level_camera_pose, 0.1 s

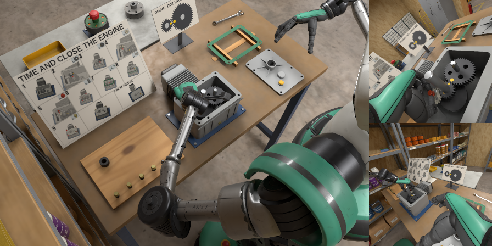R 376 798 772, -31 71 -64, -90 0 44, 96, tips 15 -12 123, 21 106 124, 4 106 125, -13 107 122, -28 104 102. L 26 949 631, -2 100 8, 19 9 -98, 4, tips 17 -33 106, 19 -59 108, 6 -45 63, -10 -43 56, -22 -42 52. Base. Camera 1926, 0 87 50, 100 0 0
R594699443469571436410500544096t500500500i500500500m500500500r500500500l500500500 L506737408498600508519509402004t500500500i500500500m500500500r500500500l500500500 B500500500

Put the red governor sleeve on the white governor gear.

L506738408498600508519509402000t500498498i501505497
